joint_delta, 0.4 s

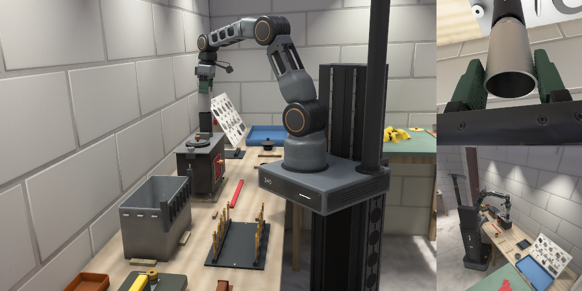R joints 82 21 81 4 73 -38, 143 -493 412, 9 -9 -99, 71 71 0, 54. Torso joints 585. Base. Camera 953 880 594, -51 -82 -26, -84 54 -4

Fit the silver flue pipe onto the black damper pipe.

R499506520501475498487 B500500500
